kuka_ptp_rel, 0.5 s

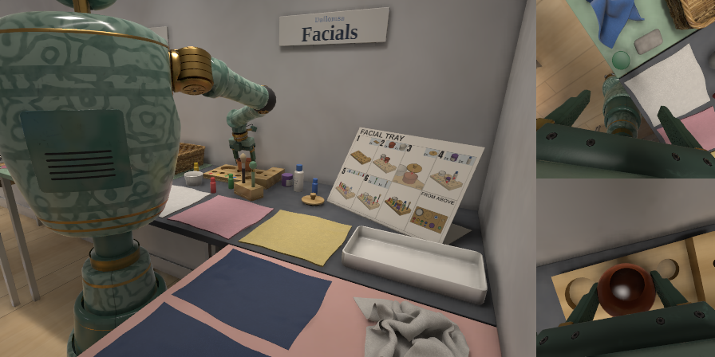R joints 68 55 -83 70 87 -76 87, 539 -480 65, 17 -20 -97, -71 -70 1, 78. L joints 96 25 -94 122 121 -104 130, 344 59 227, 0 0 -100, 0 -100 0, 110. Torso joints 374. Base. Camera -855 -193 448, 91 -26 -31, -27 -96 1

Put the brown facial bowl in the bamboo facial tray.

R: PTP_REL {A1 -0.81, A2 -0.19, A3 -0.18, A4 0.24, A5 -0.83, A6 0.89, A7 0.52}
R: GRIP(73.6)
